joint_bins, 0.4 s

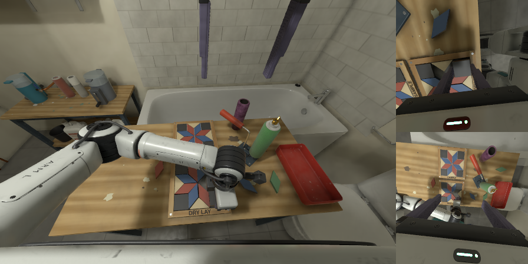R joints 136 19 -107 81 -48 98 -123, 432 -84 430, 0 0 -100, 0 -100 0, 128. L joints 67 1 -94 106 -113 92 19, 276 -69 48, 0 0 -100, -100 -7 0, 53. Torso joints 379. Base. Head 0 50. Camera 147 0 563, 64 0 -77, 0 -100 0

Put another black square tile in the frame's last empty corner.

128 128 128 128 128 128 128 255 127 127 127 127 127 128 129 95 128 128 128 128 128 128
